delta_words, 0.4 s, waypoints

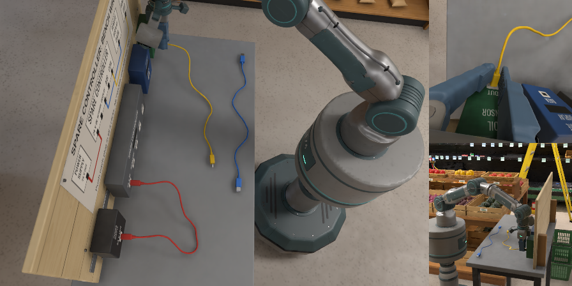R -100 872 766, 0 99 -14, -5 -14 -99, 13. Base. Camera 1801, 8 90 42, 100 -8 0

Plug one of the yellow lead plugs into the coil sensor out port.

R left 5 down 1 away 1 tipaway 0 close 13 B500500500
